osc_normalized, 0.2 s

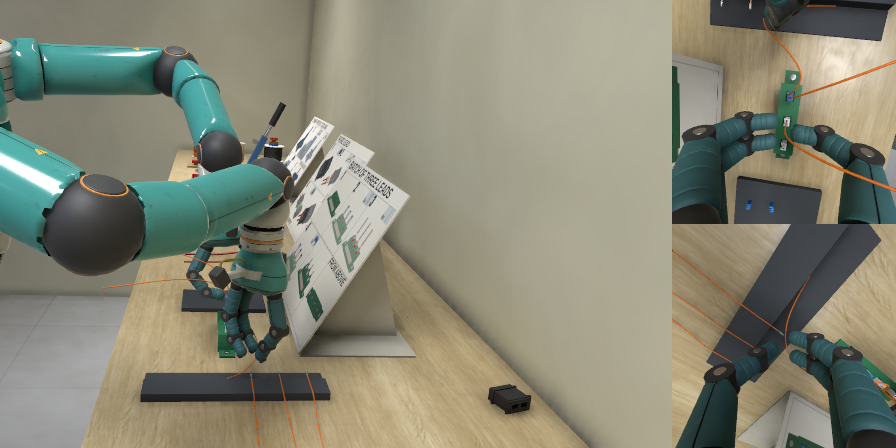R 508 -143 48, -1 0 -100, -65 76 1, 10, tips 0 -14 146, 12 13 147, -12 13 146. L 477 -3 68, 10 -24 -97, -99 -7 -9, 12, tips 0 15 129, 12 -14 131, -12 -14 130. Base. Camera 421 -1020 435, 21 95 -22, 98 -19 9

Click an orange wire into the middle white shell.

[0.000, 0.000, 0.000, 0.000, 0.000, 0.000, 0.84, 0.000, 0.000, 0.000, 0.000, 0.000, 0.000, 0.000, 0.000, 0.000, -0.003, -0.001, 0.010, 0.221, 0.085, -0.054, 0.81, 0.000, 0.000, 0.000, 0.000, 0.000, 0.000, 0.000, 0.000, 0.000, 0.000, 0.000, 0.000]
